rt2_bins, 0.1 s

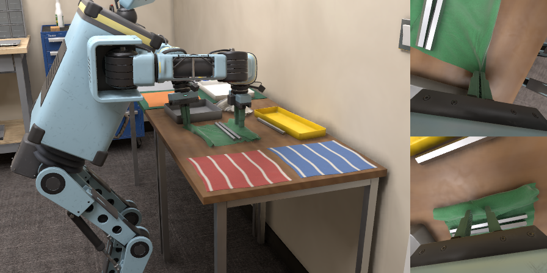R 535 17 811, 0 0 -100, 4 -100 0, 30. L 352 120 802, 4 -24 -97, -99 -15 -1, 2. Base. Camera -106 -1612 1381, 28 90 -34, 95 -30 -1

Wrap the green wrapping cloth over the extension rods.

0 128 128 127 128 128 128 185 128 128 128 128 128 128 254 128 128 128
